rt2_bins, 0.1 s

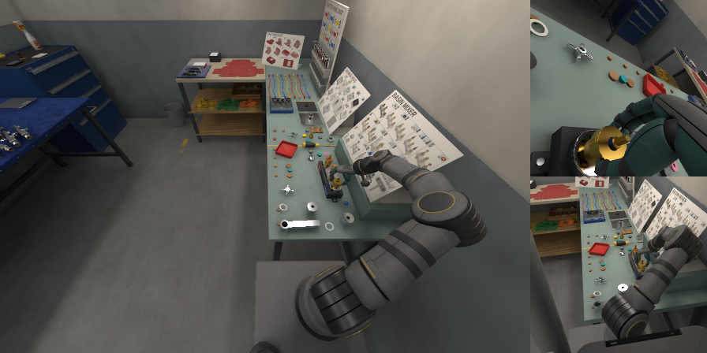R 516 -173 887, 0 -1 -100, 65 76 -1, 32, tips 11 16 104, 20 61 105, 5 60 105. Base. Head 0 50. Camera 17 157 1516, 64 0 -77, 0 -100 0

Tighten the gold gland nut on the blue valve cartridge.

0 128 128 128 128 129 93 205 128 129 127 127 127 127 128 126 127 128 128 128 128 128
